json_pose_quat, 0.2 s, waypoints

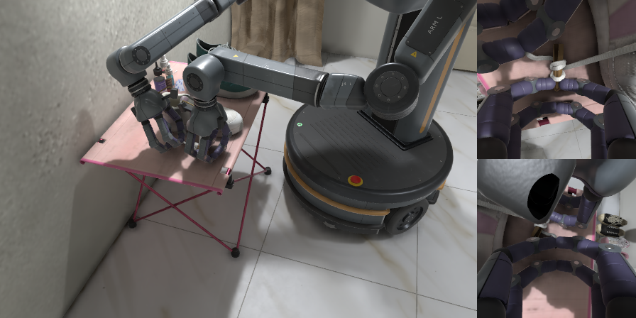R 698 -51 451, -26 47 -85, 54 79 27, 0, tips 22 -7 157, 22 7 158, -22 7 158, -22 -7 158. L 617 1 426, 1 -1 -100, -88 -48 0, 4, tips 22 12 156, 22 -11 157, -22 -7 155, -22 7 155. Camera 893 790 1196, -31 -66 -69, -90 44 -2
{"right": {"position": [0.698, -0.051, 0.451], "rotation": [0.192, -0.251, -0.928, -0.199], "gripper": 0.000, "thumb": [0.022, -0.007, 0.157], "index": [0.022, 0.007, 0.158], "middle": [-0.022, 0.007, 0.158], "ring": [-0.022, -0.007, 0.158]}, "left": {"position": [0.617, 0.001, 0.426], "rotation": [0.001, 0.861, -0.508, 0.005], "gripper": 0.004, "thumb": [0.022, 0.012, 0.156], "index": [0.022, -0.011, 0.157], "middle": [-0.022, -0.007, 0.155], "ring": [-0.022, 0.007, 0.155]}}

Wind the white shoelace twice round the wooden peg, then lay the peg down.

{"right": {"position": [0.699, -0.051, 0.451], "gripper": 0.010, "thumb": [0.022, -0.016, 0.156], "index": [0.022, 0.015, 0.156], "middle": [-0.022, 0.015, 0.156], "ring": [-0.022, -0.016, 0.156]}, "left": {"position": [0.616, 0.001, 0.424], "rotation": [0.000, 0.861, -0.508, 0.001], "gripper": 0.007, "thumb": [0.022, 0.014, 0.156], "index": [0.022, -0.013, 0.157], "middle": [-0.022, -0.008, 0.155], "ring": [-0.022, 0.008, 0.155]}}
